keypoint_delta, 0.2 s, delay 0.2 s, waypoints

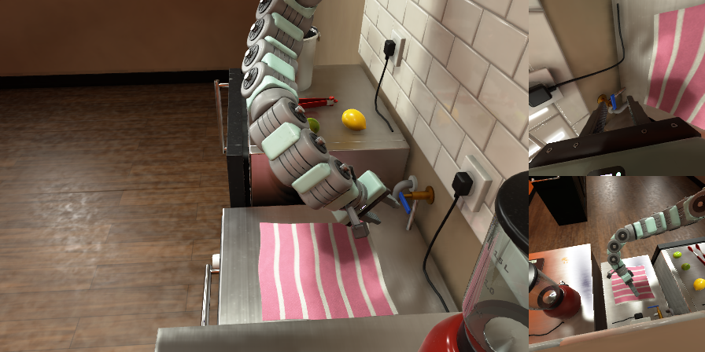R 259 610 655, 63 65 42, -67 73 -13, 44. Base. Camera 1517, -1 61 79, 100 1 0

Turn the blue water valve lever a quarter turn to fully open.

R536544519495460536505468548 B500500500
